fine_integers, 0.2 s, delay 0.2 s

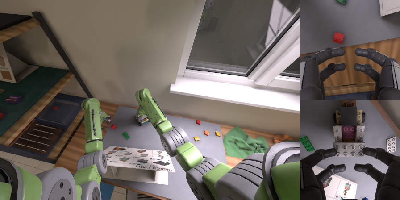R 529 13 123, -3 0 -100, 46 -89 -1, 51, tips 18 -33 131, 18 34 132, -18 17 127, -18 -17 127. L 494 311 111, 0 0 -100, -89 46 0, 18, tips 19 17 131, 18 -17 130, -18 -17 130, -18 17 130. Base. Camera 109 -2 885, 61 -3 -79, -5 -100 0
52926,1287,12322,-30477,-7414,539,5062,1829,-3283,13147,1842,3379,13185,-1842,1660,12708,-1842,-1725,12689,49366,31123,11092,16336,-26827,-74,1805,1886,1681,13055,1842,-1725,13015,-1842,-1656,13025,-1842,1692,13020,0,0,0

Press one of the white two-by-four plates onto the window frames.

52678,1218,12182,-30482,-7415,541,3590,1838,-2372,12796,1842,1897,12614,-1842,1651,12715,-1842,-1715,12696,49356,31120,11097,16341,-26834,-84,1799,1885,1671,13007,1842,-1736,13008,-1842,-1636,13010,-1842,1659,13009,-1,-6,-1
